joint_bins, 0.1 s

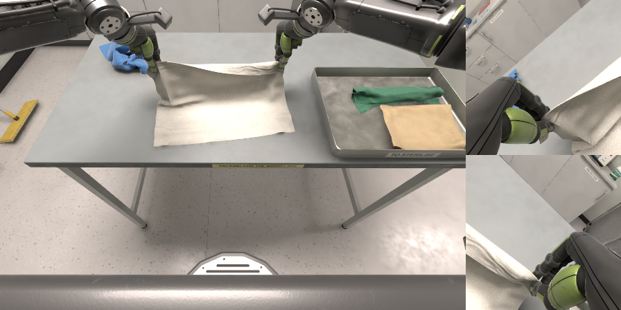R joints 96 30 -100 77 71 -55 47, 645 -133 932, 0 1 -100, 99 15 0, 0, tips 18 32 123, 23 46 124, 5 42 123, -10 43 56, -22 42 51. L joints 103 42 -108 90 70 -56 55, 609 209 938, 0 0 -100, -100 2 0, 0, tips 16 -42 125, 23 -51 126, 6 -47 125, -10 -43 56, -22 -42 51. Torso joints 372. Base. Head 0 58. Camera 93 1 1325, 53 0 -85, 0 -100 0

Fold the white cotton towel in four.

127 129 128 130 128 128 128 0 128 128 128 128 128 128 128 128 128 128 128 128 128 128 128 128 132 128 137 123 125 136 0 128 128 128 128 128 128 128 128 128 128 128 128 128 128 128 128 128 128 128 128 128
